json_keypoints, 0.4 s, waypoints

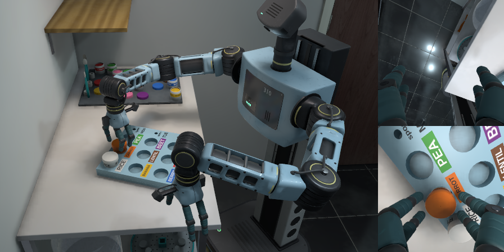R 562 -216 891, 0 0 -100, -26 97 0, 56, tips 19 -36 131, 19 36 131, -19 36 131, -19 -36 131. L 532 238 949, 0 0 -100, 0 -100 0, 112, tips 19 66 131, 19 -66 131, -19 -66 131, -19 66 131. Base. Camera 835 772 1676, -40 -71 -58, -88 48 2
{"right": {"points": [561.4, -216.5, 1011.5, 571.3, -252.7, 891.3, 551.7, -179.4, 891.6], "thumb": [18.8, -36.2, 131.2], "index": [18.6, 35.9, 130.5], "middle": [-18.6, 36.2, 131.4], "ring": [-18.6, -36.0, 131.0]}, "left": {"points": [532.5, 237.5, 1068.8, 532.2, 171.7, 948.8, 532.2, 303.4, 948.9], "thumb": [18.6, 66.1, 131.0], "index": [18.6, -66.1, 131.0], "middle": [-18.6, -66.1, 131.0], "ring": [-18.6, 66.2, 131.0]}, "base": [0.0, 0.0, 0.000]}

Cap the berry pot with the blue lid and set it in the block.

{"right": {"points": [468.7, -328.7, 1027.8, 475.5, -365.9, 907.7, 461.1, -290.9, 907.9], "thumb": [18.8, -36.1, 131.3], "index": [18.6, 36.1, 130.5], "middle": [-18.6, 36.1, 131.5], "ring": [-18.6, -36.7, 131.8]}, "left": {"points": [532.2, 237.2, 1069.0, 531.9, 171.4, 949.0, 531.9, 303.1, 949.1]}, "base": [0.0, 0.2, 0.000]}
